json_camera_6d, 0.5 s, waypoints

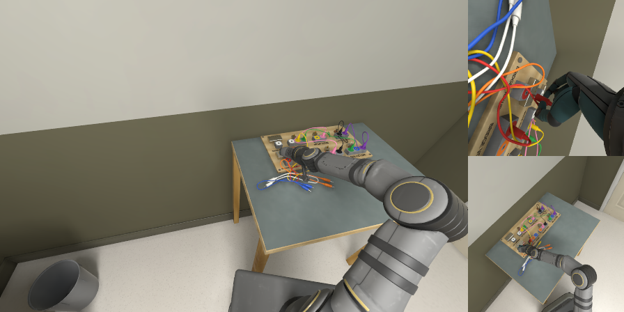R 244 -12 832, 42 -2 91, -87 -31 40, 2, tips 16 27 90, 16 47 92, 6 38 53. Base. Camera 654, 0 -70 -71
{"arm": {"position": [0.244, -0.012, 0.832], "rotation": [-0.268, 0.952, 0.150, -0.866, -0.306, 0.396], "gripper": 0.002, "thumb": [0.016, 0.027, 0.090], "index": [0.016, 0.047, 0.092], "middle": [0.006, 0.038, 0.053]}, "base": [0.000, 0.000, 0.000]}

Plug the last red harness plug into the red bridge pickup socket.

{"arm": {"position": [0.244, -0.009, 0.836], "rotation": [-0.201, 0.960, 0.195, -0.876, -0.265, 0.404], "gripper": 0.000, "thumb": [0.016, 0.032, 0.089], "index": [0.017, 0.042, 0.089], "middle": [0.006, 0.038, 0.053]}, "base": [0.000, 0.000, 0.000]}
